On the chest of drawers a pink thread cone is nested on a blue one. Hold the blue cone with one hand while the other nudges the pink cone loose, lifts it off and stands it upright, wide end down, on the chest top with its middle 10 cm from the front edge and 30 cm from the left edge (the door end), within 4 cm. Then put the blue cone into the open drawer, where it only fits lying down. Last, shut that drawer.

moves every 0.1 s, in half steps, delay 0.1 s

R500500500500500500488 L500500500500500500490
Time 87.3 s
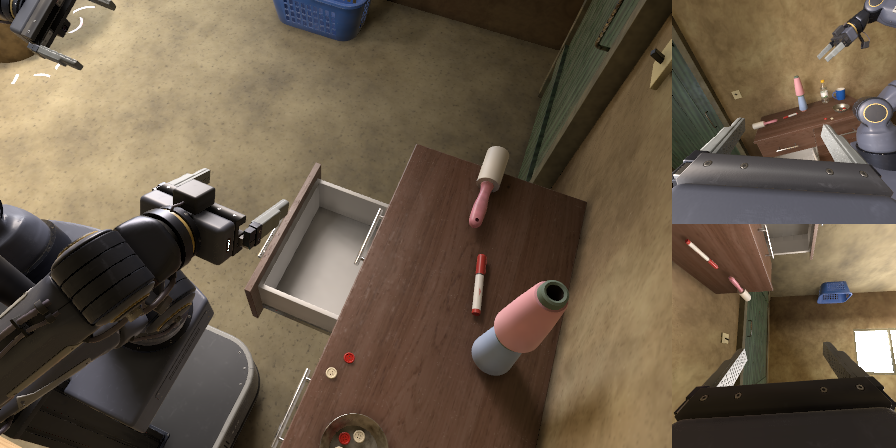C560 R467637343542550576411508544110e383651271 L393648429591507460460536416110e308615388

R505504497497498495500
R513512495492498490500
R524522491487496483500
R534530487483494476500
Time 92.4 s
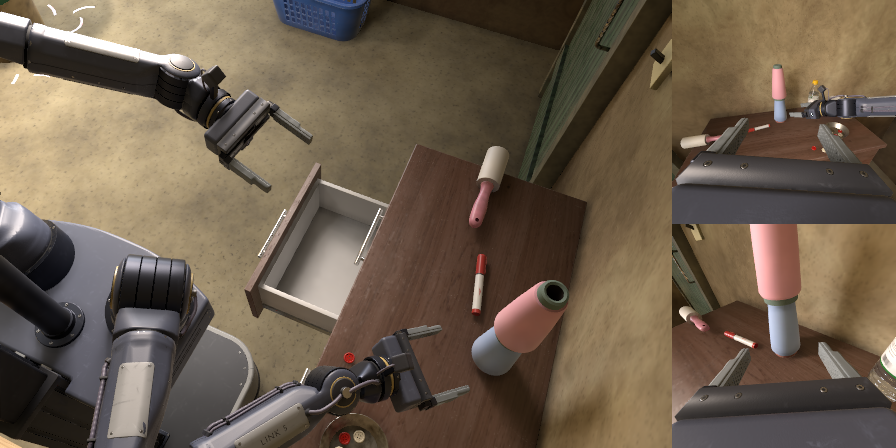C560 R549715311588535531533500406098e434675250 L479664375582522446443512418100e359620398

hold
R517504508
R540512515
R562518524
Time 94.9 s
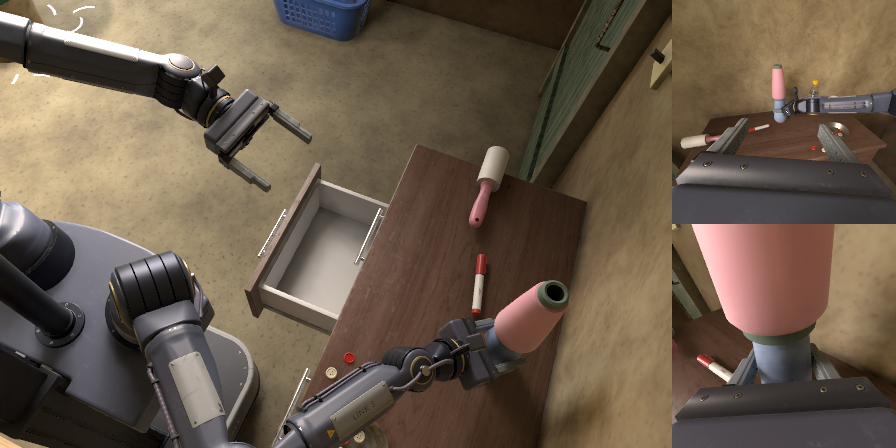C560 R579723322588535531533500406067e465685259 L479664375582522446443512418100e359620398

hold
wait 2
R489482502500498500500 L510502492500500502500
R477466503500494500500 L525506481499502504500
R451456510500488498500 L542510466497502503500
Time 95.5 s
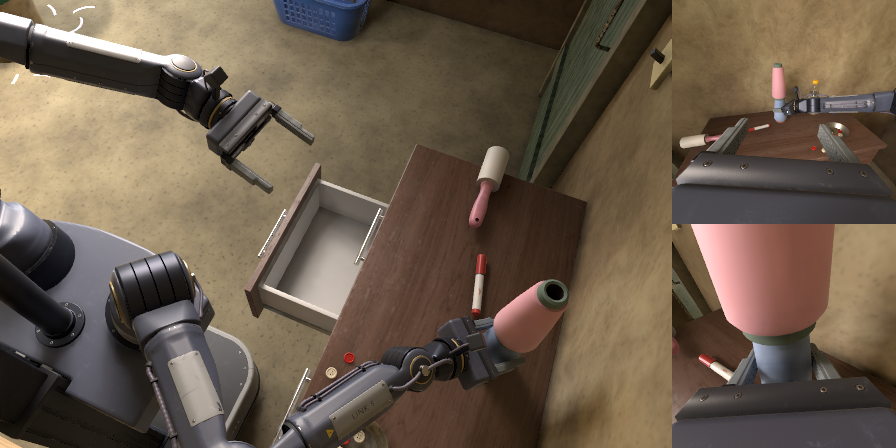C560 R578721322588535532534500406067e464683259 L481665374581522446443511419100e360620397

R421462514500480500500 L551512454497502503500e556520477
R404474520500476500500 L552514450497500505500e557520472
R394482526500472500500 L550514449497500505500e555522473
R392492534500470500500 L547514455495500505500e550524478
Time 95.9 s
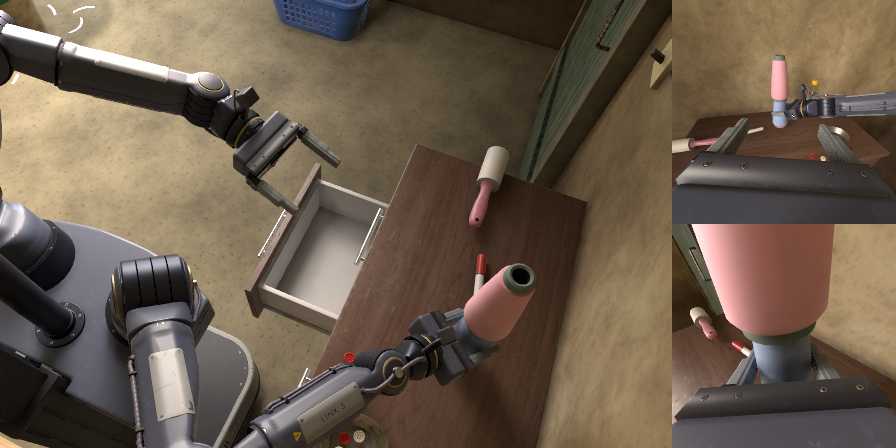C560 R562715325582535544547500412067e454671257 L492668364580524445442507419100e370624393

R390496537500468500500 L544512456495500503500e546526475
R392498544502468500500 L541512460497500503500e542524476
R398500547502470500500 L537510463497500503500e540524478
R410500546500472500500e471476504 L531508470497500503500e533522479
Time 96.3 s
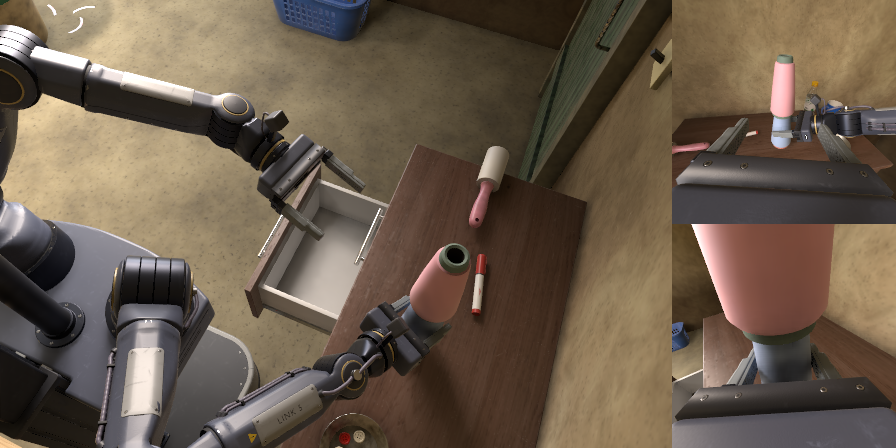C560 R540715334571535561565500424067e441664255 L501671355578525443441502419100e380629388

R423500543500476500500e482476506 L524508476e527520481
R443498537502482500500e492482507 L516504483498500502500
R457498529502486500500 L513502488
R476498517500490500500 L506500493
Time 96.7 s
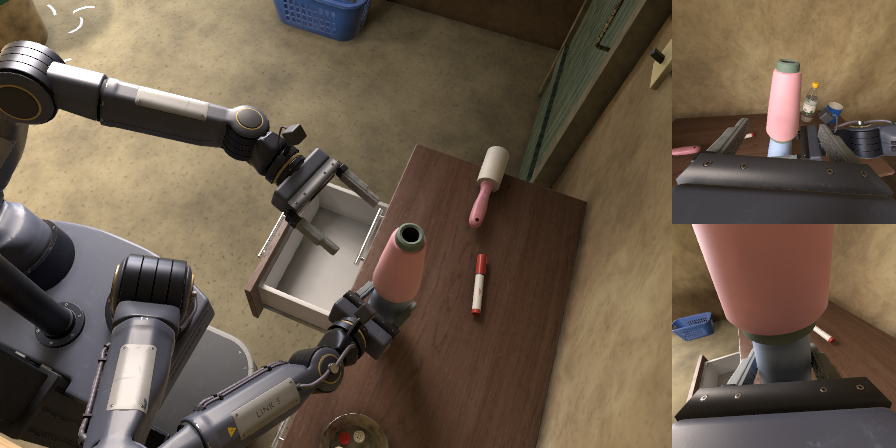C560 R526715342561535571576500435067e436660256 L507672350578526443441500419100e386633385

hold
hold
hold
L515498489
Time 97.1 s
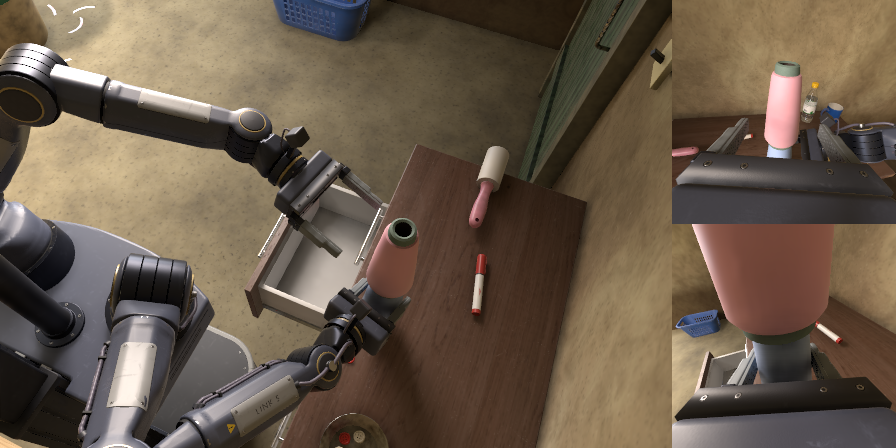C560 R524715344558536573578500438067e436658257 L507673350578526443441500419100e387633384

L534498475
L551500462
L556498459
L549498462
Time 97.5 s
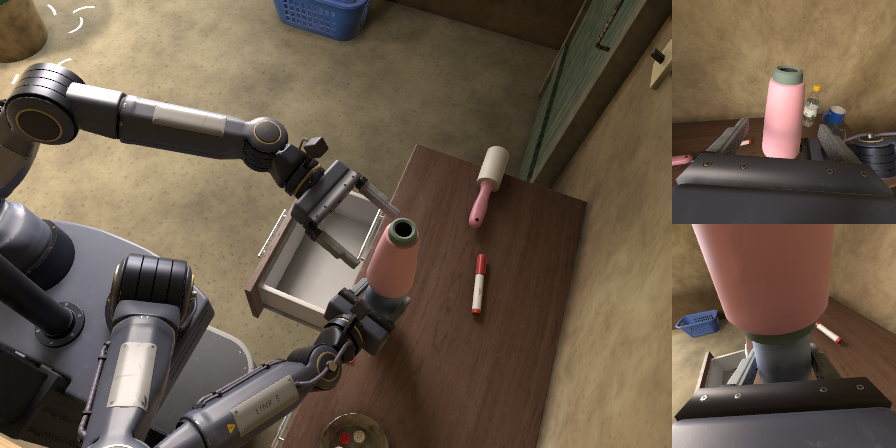C560 R524715344558536573578500438067e436658256 L516673344578526443441500420100e392638380

L541498470
L531498478
L522498482
L510498490
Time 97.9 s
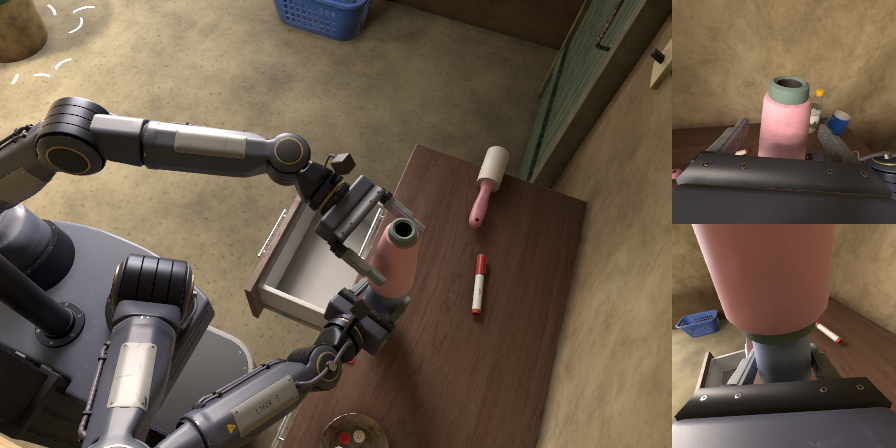C560 R524715344558536573578500438067e436658256 L524673338578526443441500419100e400647373

L501498496
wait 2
L496498499500500500460
L496498501500500500460
L496498501500500500460
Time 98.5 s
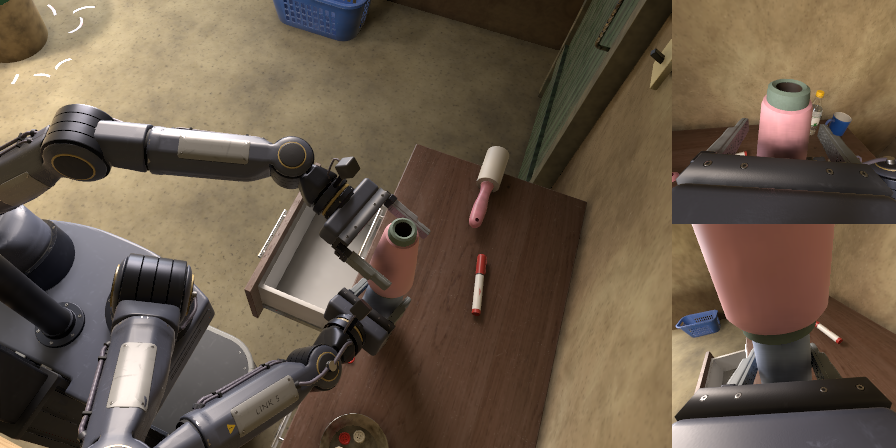C560 R524715344558536573578500438067e436658256 L525673337578526443441500419100e401649372

L498498502500500500460
L498498500500500500460
L496500499500500498460
L496500499500500498490
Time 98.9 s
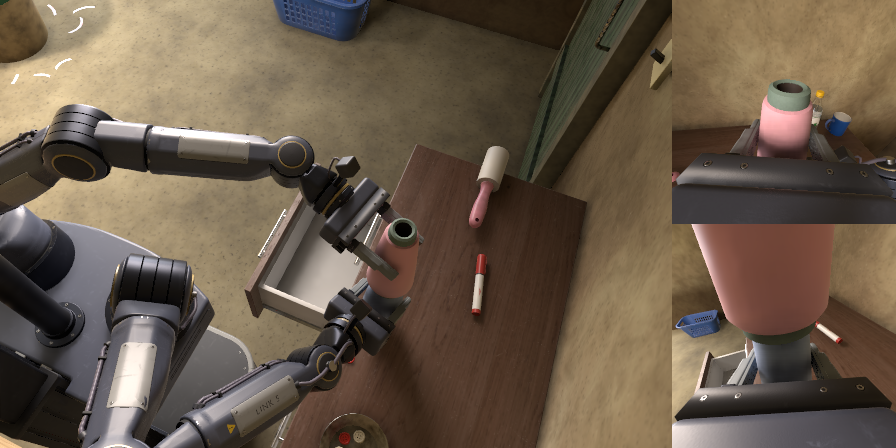C560 R524715344558536573578500438067e436658256 L525672337578526443441500419062e401650371

L498498502500500500490
L498498502500500500490
hold
hold
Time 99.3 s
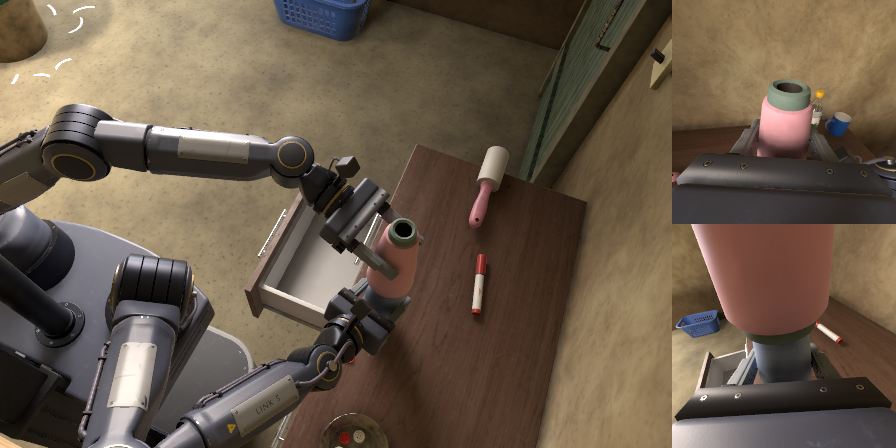C560 R524715344558536573578500438067e436658257 L525672337578526443441500419062e401649372

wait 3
L495496497505500497500
L493494494508500493500
L496492499503500497500
L501490506495500503500
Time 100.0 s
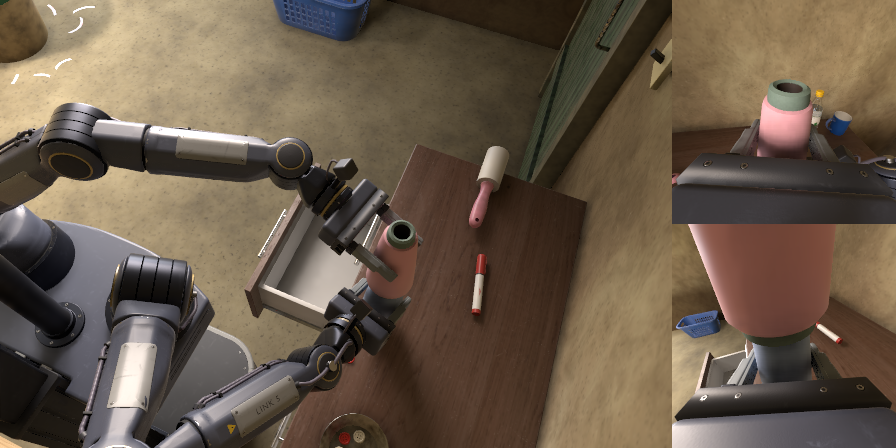C560 R524715344558535573578501438067e436659256 L525672336578526443441502419062e401648371

L504490511490500506500
L502490509490500506500
L498490500498500502500
R498500500 L492490492503500495500
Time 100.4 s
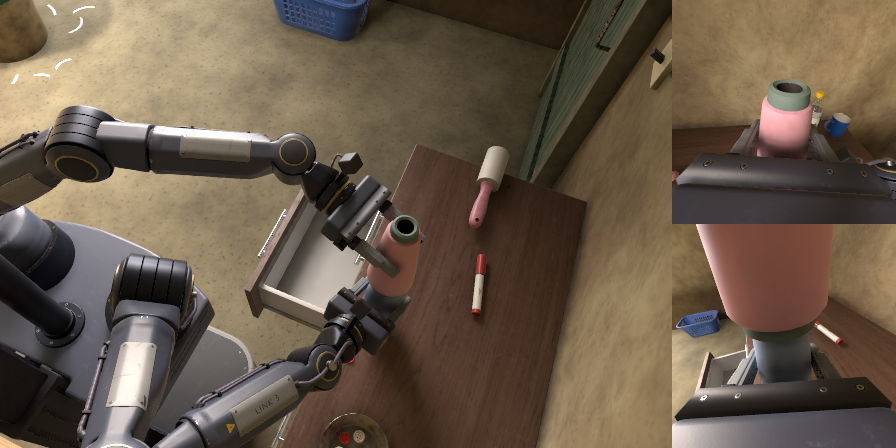C560 R524715344558535573578500438067e435658257 L526672338577527442441497419062e402651372

L491488494503500495500
hold
L498488502
L498484502
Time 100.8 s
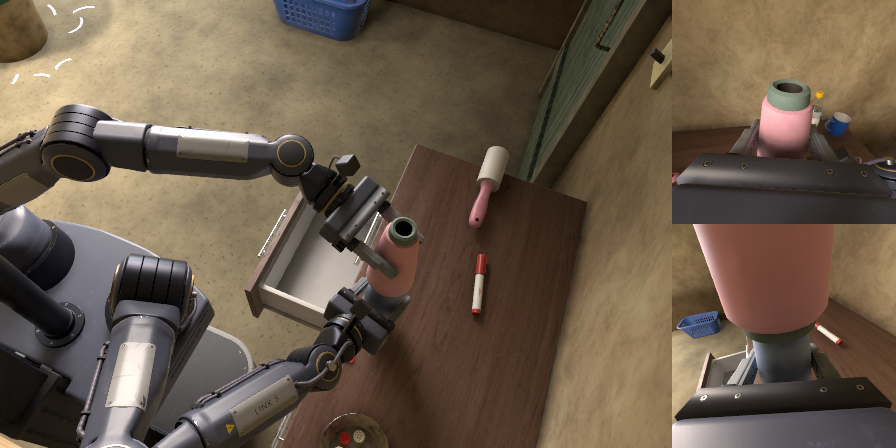C560 R524714344558535573578500438067e435658257 L525671337578526443441500419062e401649371

L496472499
L496458499
L496444499
L495454503502500500490
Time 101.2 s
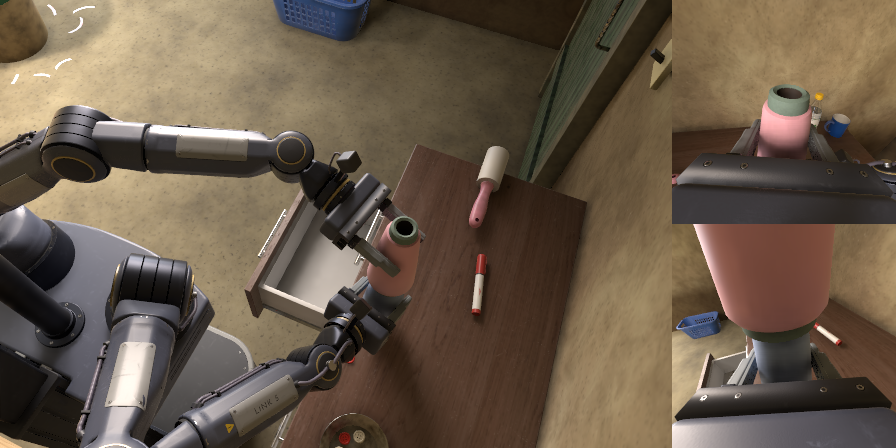C560 R524715343558535573578500437067e435658257 L526667336578525443441500419061e401649371

L498466502502500500490
L498470502500500500490
L498484500
hold
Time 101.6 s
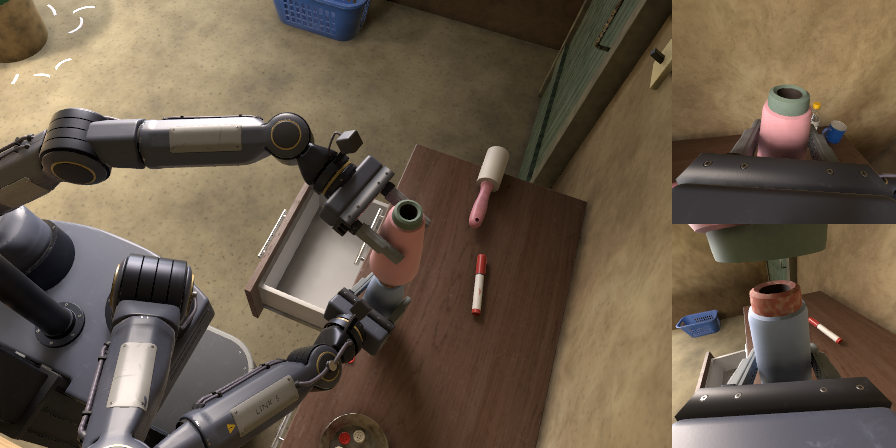C560 R524715344558536573578500438067e436658257 L526658337578526443441500419061e401650370

L496498501
L496498501
hold
hold
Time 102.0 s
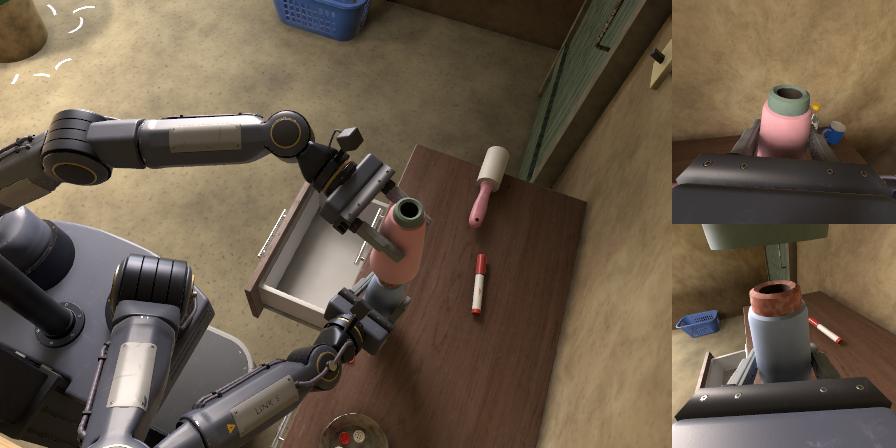C560 R524715344558535573578500438067e436658257 L526657337578526443441500419061e401650370

L506496522500494500500
L519496545500486500500
L530504570500476500500
L535518583500470498500
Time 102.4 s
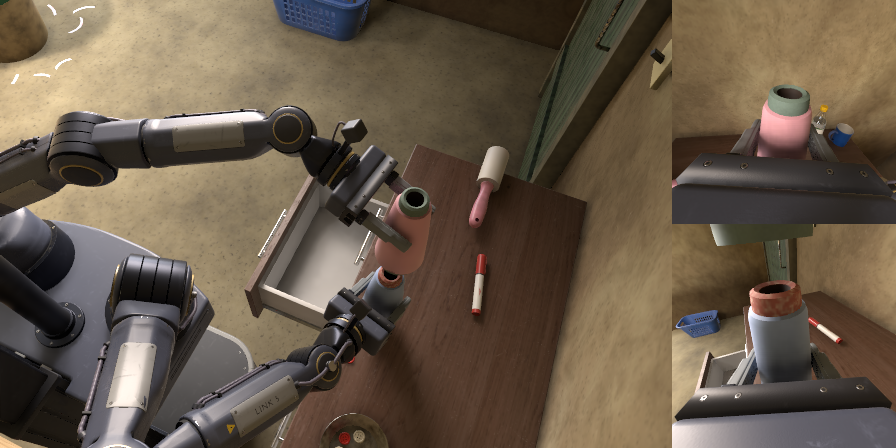C560 R524715344558535573578500438067e436658257 L529657343581526448446500416061e403652370

L536538588498470498500
L534558581498472500500
L528572568500476500500
L523582556500480498500
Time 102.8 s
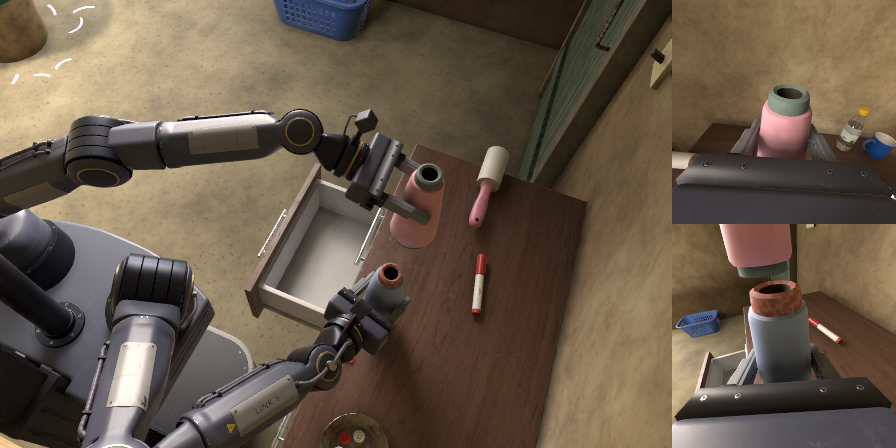C560 R524715344558536573578500438067e436658257 L537667360590526466465499406061e405657373

L519592545500484498500
L517596536500488500500e520548504
L515596526500490500500e520554504
L512596519500492500500
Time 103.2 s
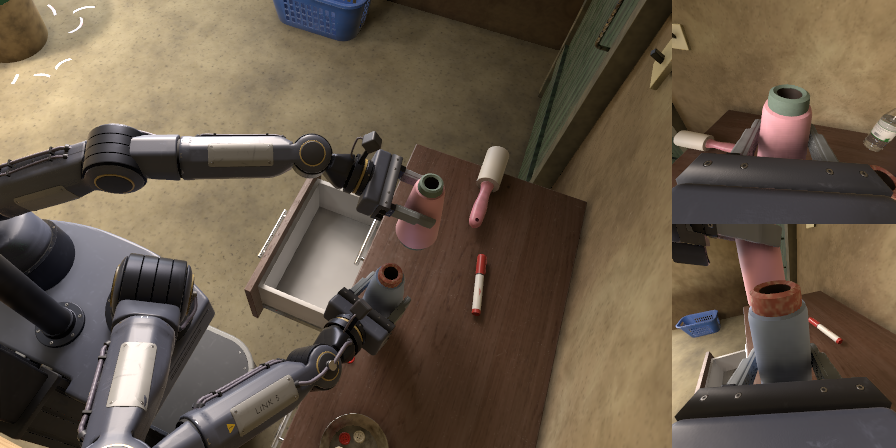C560 R524715344558536573578500438067e436658257 L542687369594525476475500403061e408664375

L507590516
L504580511500498500500
L501564506
L498552502
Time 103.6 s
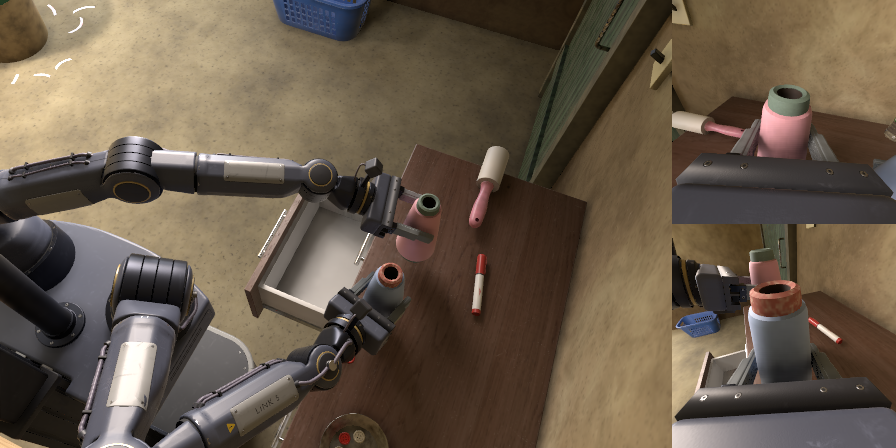C560 R524715344558536573578500438067e435658257 L545706372594525479478500402061e412675378

L498538500
L496526499
L496514499
hold
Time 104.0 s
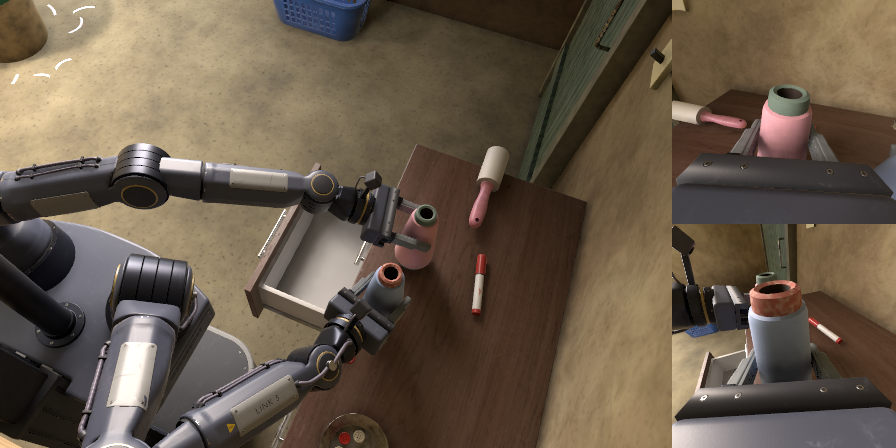C560 R524715344558536573578500438067e435658257 L545714372594525479478500402061e413682380

hold
hold
L494496499
hold
L496502501
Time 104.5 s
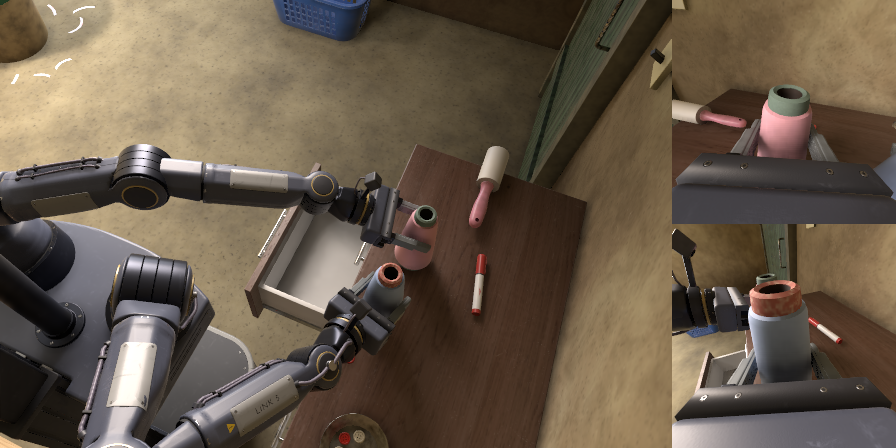C560 R524715344558536573578500438067e435658257 L545714372594526479478500402061e413682380

L496506501
L496510499
L494508499
L494510499
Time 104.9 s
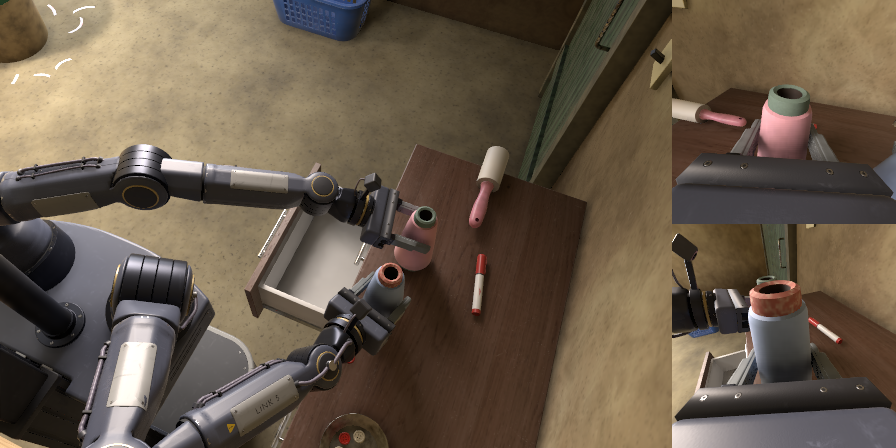C560 R524715344558536573578500438067e435658257 L545715372594525479478500402061e413683380

L496498499
L496498499
hold
hold
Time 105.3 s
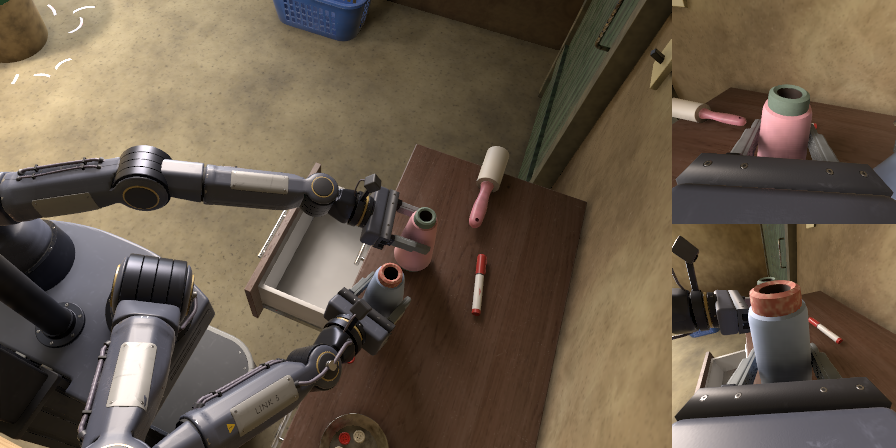C560 R524715344558536573578500438067e436658257 L545715372594525479478500402061e413683380

hold
hold
L494498499500500498540
L494498499500500498540
L496498501500500500540
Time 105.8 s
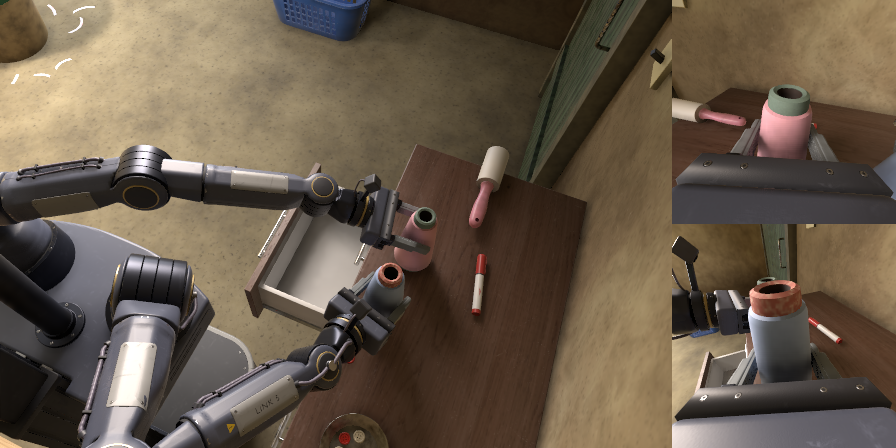C560 R524715344558536573578500438067e435658257 L545715372595525479478500402061e413683380

L496498501500500500540
L496498499500500500540
hold
hold
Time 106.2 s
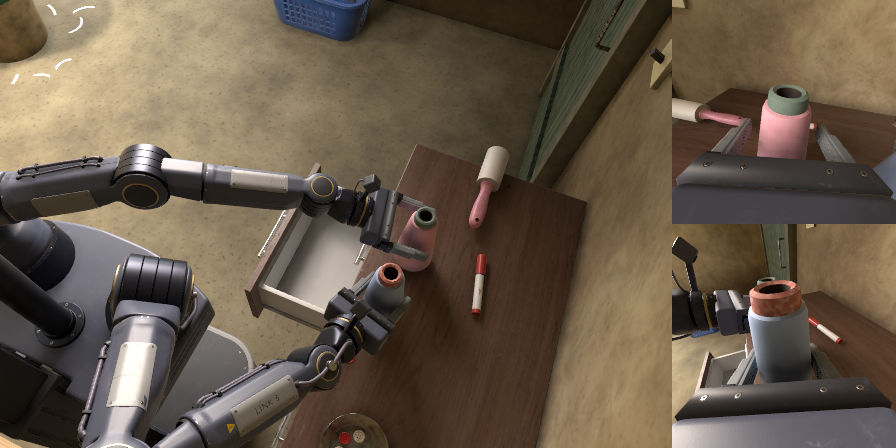C560 R524715344558536573578500438067e436658257 L545715372595525479479500402099e413683380

hold
hold
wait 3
L494498499
hold
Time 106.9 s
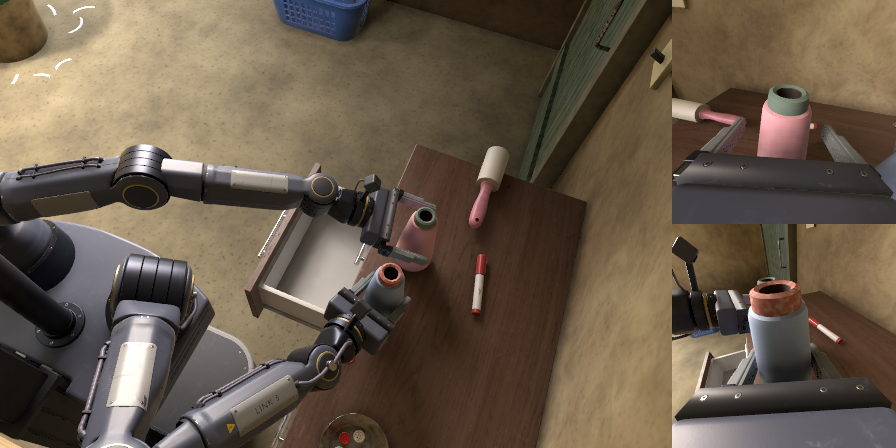C560 R524715344558536573578500438067e436658257 L545715372595525479478500402110e413683380

hold
L491498502
L480498508
L467498511
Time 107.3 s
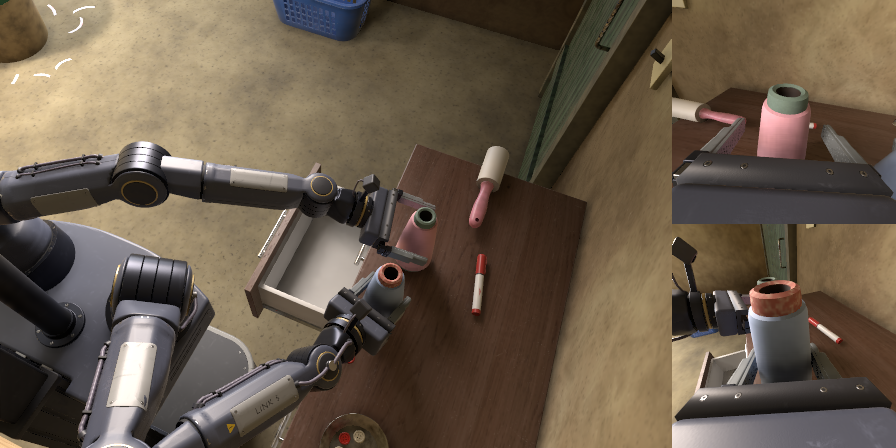C560 R524715344558535573578500438067e436658257 L544716372595525479479500402110e413682381

R496496501498498500500 L459498511
R493496505496496499500 L457496511e474474574
R487498512489490495500 L459494511
R482498519481484494500 L461496512
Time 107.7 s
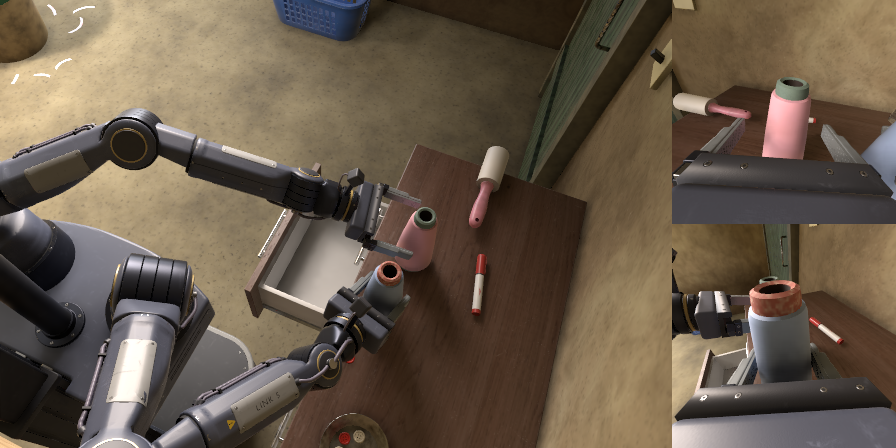C560 R523715344557537574579498439067e436657258 L537715375595525479479499402110e408675395

R477498522477480493500 L462496516502500500500
R476498524477478493500e518432551 L461494520502500502500
R474498527477476493500e519434555 L458494526
R473498531475476493500e517440555 L454492533
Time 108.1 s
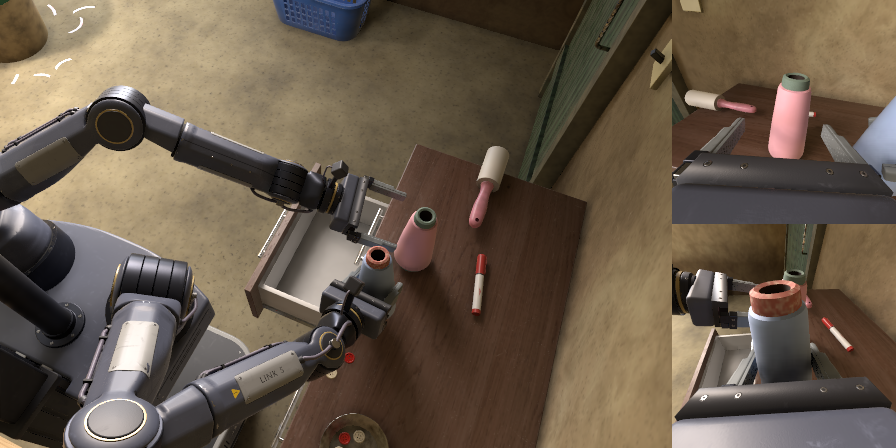C560 R519715349548547574587485454067e439645265 L529714379594526479479500402110e404666399

R472500533475476491500e516446557 L451492538500500502500
R472500533474476488500e515444565 L450488542502500502500
R472502535474474488500 L448488550501500504500
R472502537475474491500 L448486552
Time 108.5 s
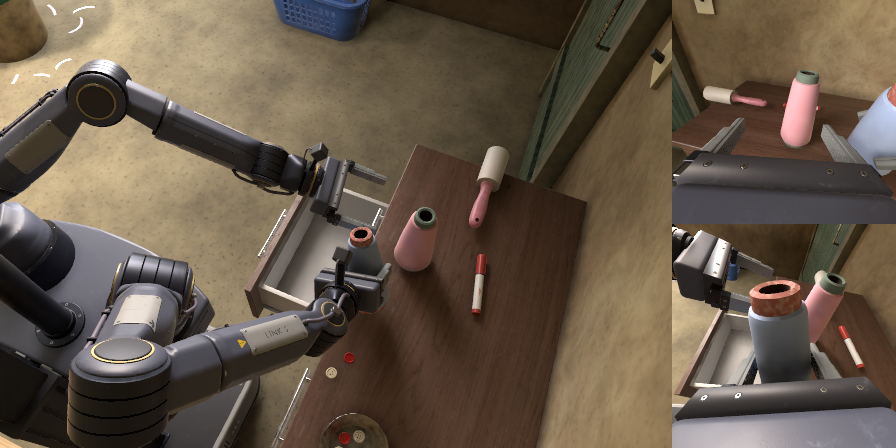C560 R514716356538558572592472474067e442632278 L519712388594527480479500402110e397657405

R473504539475474491500 L446484560501500504500
R473504541474476488500 L443482565501500504500
R470506543474476486500e509462574 L441480573501500504500
R470508543476474487500e508466575 L440480577501500504500
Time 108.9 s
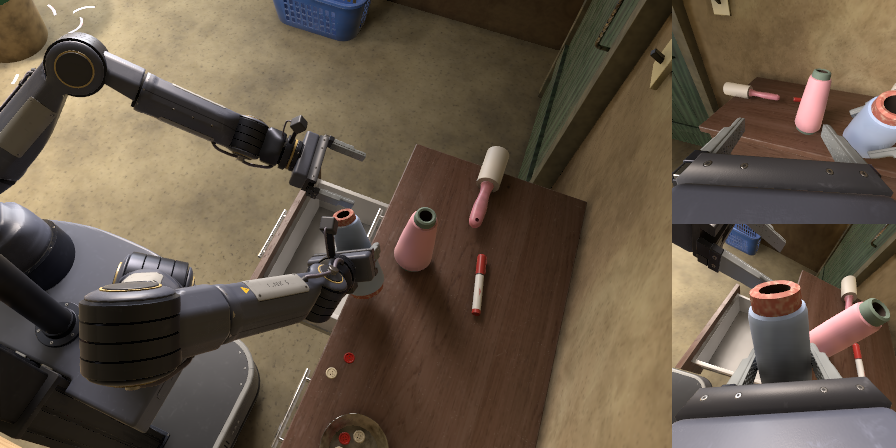C560 R509717365530569566592462498067e445624291 L508709402593530480479500402110e387652416

R472510545476474489500e511474570 L441478581501502504500
R473512547476474489500e512480566 L440478587501502506500
R473512549478476489500 L442476590501500506500
R475514550478476489500 L444476590501500506500
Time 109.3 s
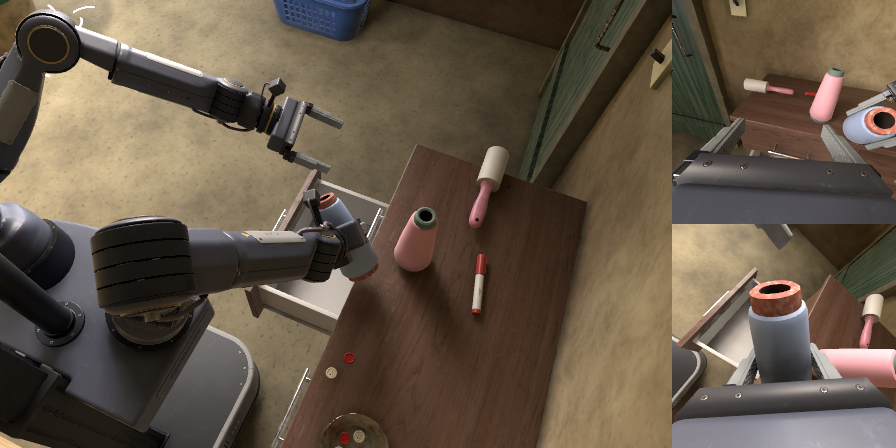C560 R503720376524578558587456523067e447618306 L496705420592534480479500402110e376647423

R477516550478476489500 L447476591503500507500
R476518552478476489500 L449474593503500507500
R475522558478476487500 L451474594501500506500
R474526562478474487500e497494608 L451474592501500506500
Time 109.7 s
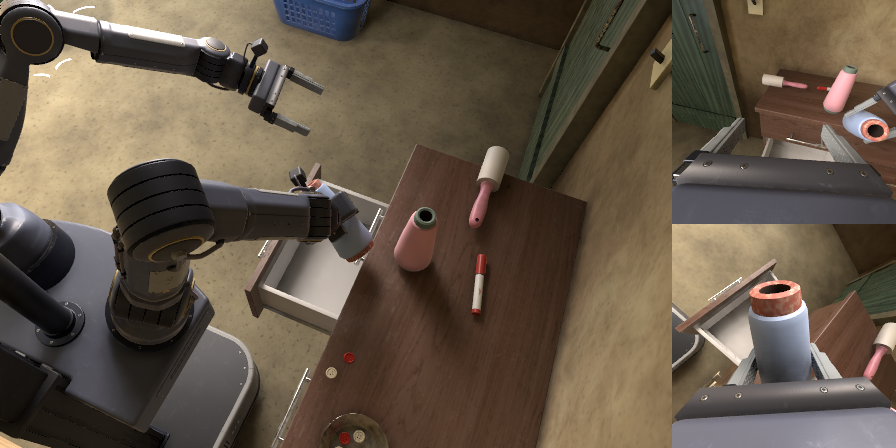C560 R499725387521585548578456545067e449615321 L486700440590539480479500402110e370641423

R478528563478474487500e488500622 L462480572501500504500
R480530563478474487500e478508628 L472484551502500502500
R482538564478472487500e476518630 L484490525
R484542562480472489500 L494496509
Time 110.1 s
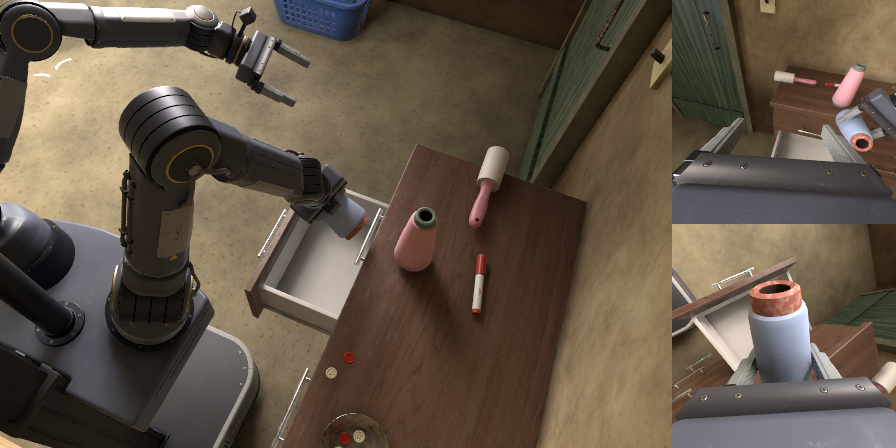C560 R495732401521590537563459566067e447615346 L479697454589541480479500402110e367641425

R487546561480470489500
R490550557480470488500 L498498498
R494556556482470488500
R497558553484470488500
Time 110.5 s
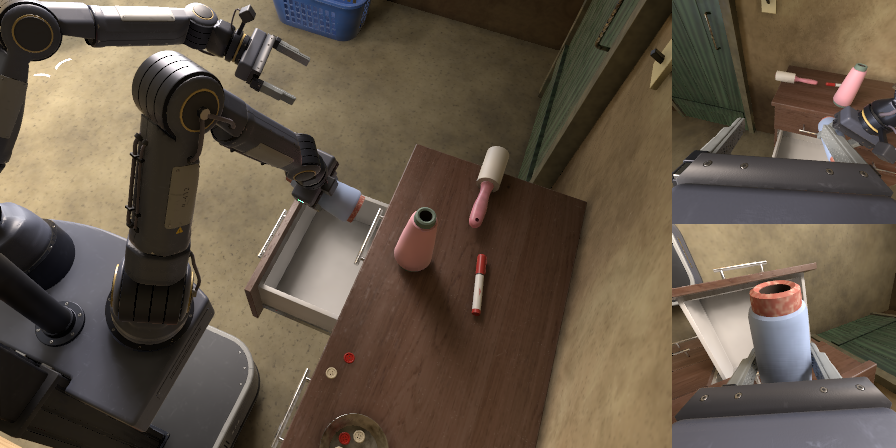C560 R493743414521594528543466583067e444622369 L479696455589541480479500402110e367641425

R502562546484468488500
R506562540486468489500
R509568535486466489500
R514572528486466487500
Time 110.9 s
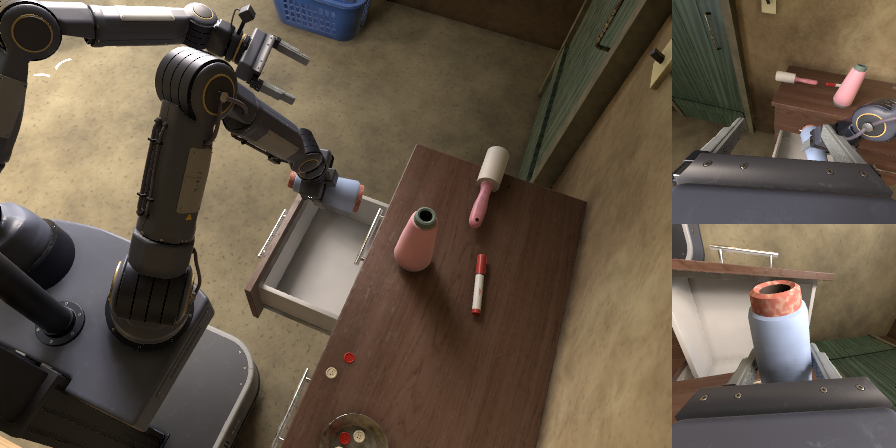C560 R494757424523595522520474594067e445633385 L479696455589541481479500402110e367641425

R518574520489468485500
R519576514489468485500
R523580509488468487500
R526584504490468488500
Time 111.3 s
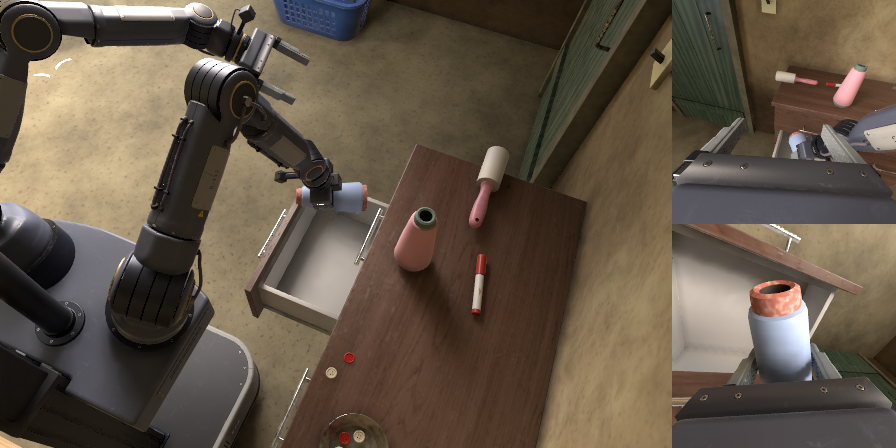C560 R498774428527594518494482598067e451647396 L479696455589541481479500402110e367641425

R525580499493472486500
R521570496492476488500
R511542496495486493500
R503512497
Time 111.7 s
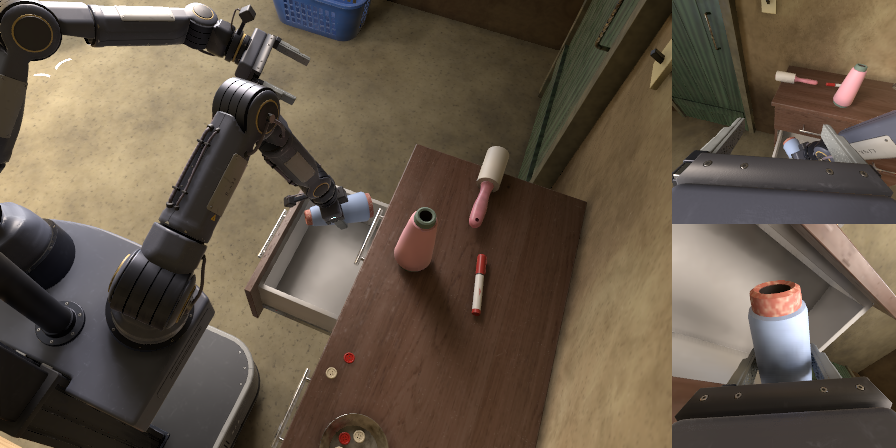C560 R503791428531593518474490596067e458662402 L479696455589541480479500402110e367641425

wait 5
L498498498
hold
hold
hold
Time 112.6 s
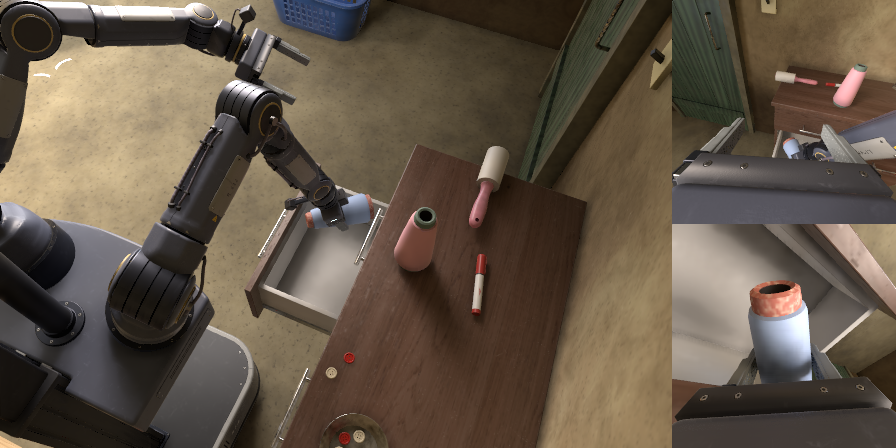C560 R504791428531593518473490596067e459664402 L479696455589541480479500402110e367641425

R507524495497492495500
R516556493494484490500
R523582489494482490500
R523590489494482490500
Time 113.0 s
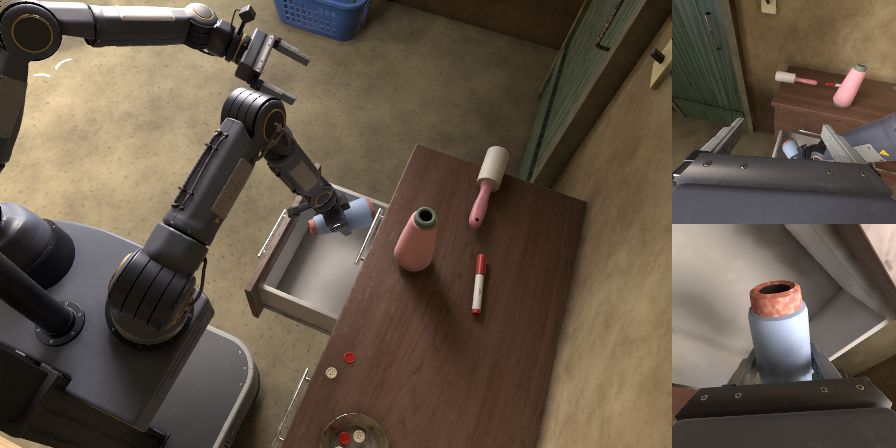C560 R506800428534592518466494594067e460670403 L479696455589541480479500402110e367641425

R521588486496484491500
R515586489498486491500
R510572490499492494500
R506556493499496496500
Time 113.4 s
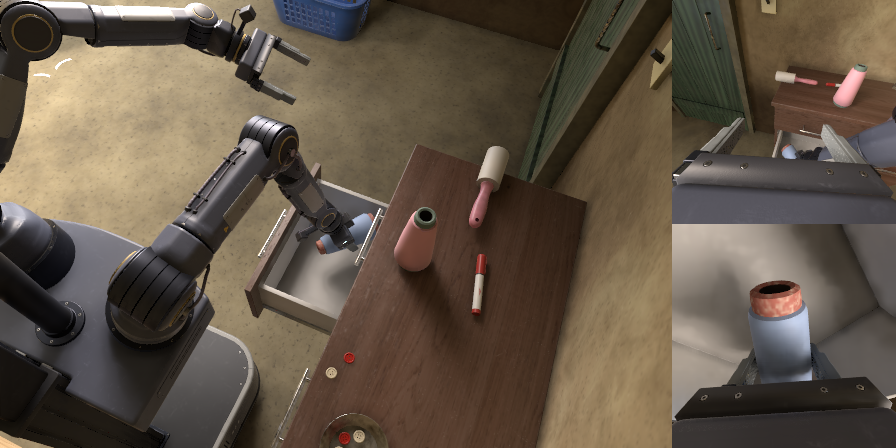C560 R510819425537591519456499590067e465689405 L479696455589541481479500402110e367641425

R503540497500498498500
R498532498500498500500
R498516498
L498498500
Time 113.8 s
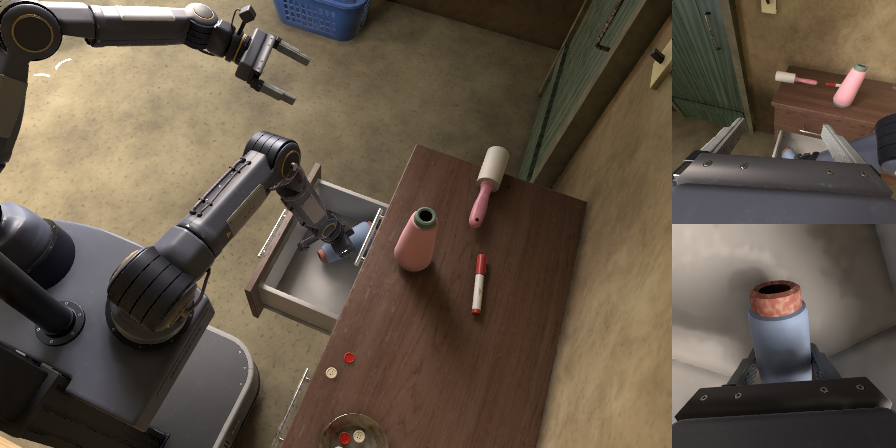C560 R511828425537591519455500589067e466699404 L479696455589541480479500402110e367641425

hold
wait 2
R498502500
R498506500
R498508500
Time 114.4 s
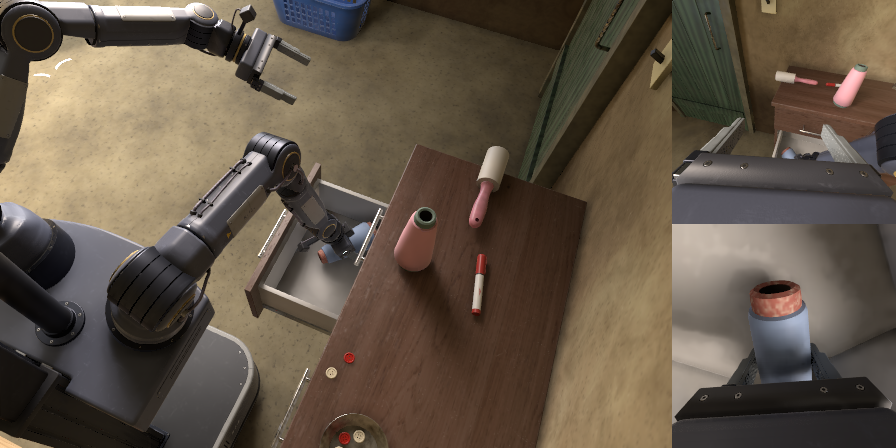C560 R511828425537591519455500589067e466700404 L479696455589541480479500402110e367641425

R500508500
R498508498
R498508498
R498496500
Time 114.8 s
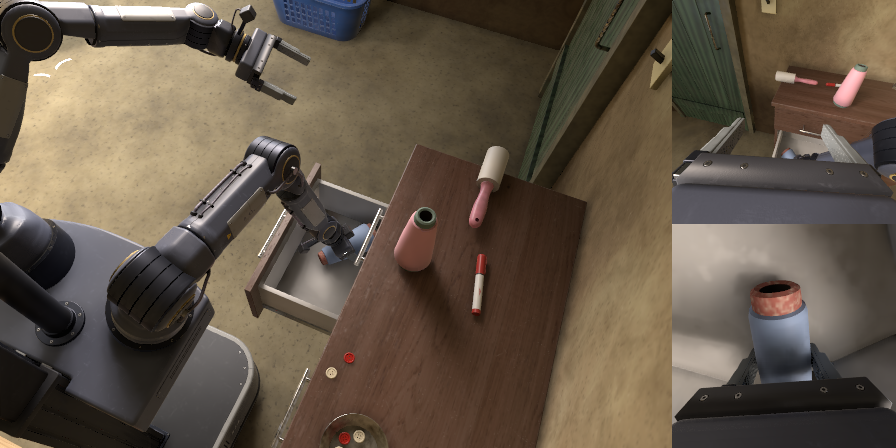C560 R511830425538591519455500589067e466703404 L479696455589541480479500402110e367641425

hold
hold
R498498498
hold
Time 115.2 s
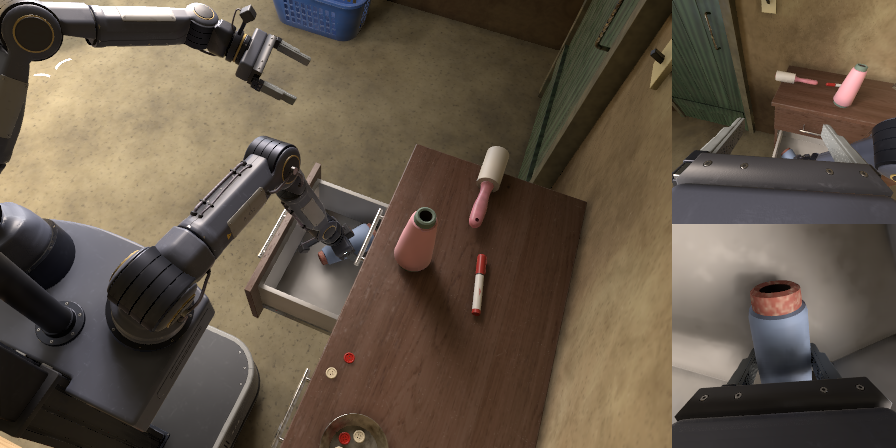C560 R511830425537591519455500589067e466703404 L479696455589541480479500402110e367641425

hold
R498496500500500500527
R498498500
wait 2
R498498498
hold
